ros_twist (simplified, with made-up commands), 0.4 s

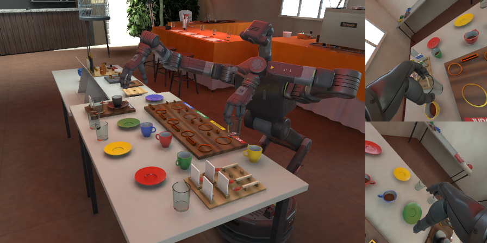R 620 -357 228, 0 0 -100, 100 0 0, 96, tips 15 -12 123, 21 106 124, 4 106 125, -13 107 122, -28 104 102. L 513 143 170, 0 0 -100, -100 3 0, 49, tips 15 -13 125, 24 -76 126, 6 -77 125, -10 -42 56, -22 -42 50. Base. Camera 1390 745 622, -64 -65 -40, -72 70 1

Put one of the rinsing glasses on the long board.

right_twist: {linear: {x: 0.000, y: -0.002, z: -0.001}, angular: {x: 0.00, y: 0.00, z: 0.00}}
right_gripper: {position: 0.096}
right_thumb: {thumb_x: 0.000, thumb_y: 0.000, thumb_z: 0.000}
right_index: {index_x: 0.000, index_y: 0.000, index_z: 0.000}
right_middle: {middle_x: 0.000, middle_y: 0.000, middle_z: 0.000}
right_ring: {ring_x: 0.000, ring_y: 0.000, ring_z: 0.000}
right_little: {little_x: 0.000, little_y: 0.000, little_z: 0.000}
left_twist: {linear: {x: 0.014, y: -0.239, z: 0.002}, angular: {x: 0.00, y: 0.00, z: 0.00}}
left_gripper: {position: 0.035}
left_thumb: {thumb_x: 0.000, thumb_y: 0.000, thumb_z: 0.000}
left_index: {index_x: 0.000, index_y: 0.000, index_z: 0.000}
left_middle: {middle_x: 0.000, middle_y: 0.000, middle_z: 0.000}
left_ring: {ring_x: 0.000, ring_y: 0.000, ring_z: 0.000}
left_little: {little_x: 0.000, little_y: 0.000, little_z: 0.000}
cmd_vel: {linear: {x: 0.000, y: 0.000}, angular: {z: 0.000}}
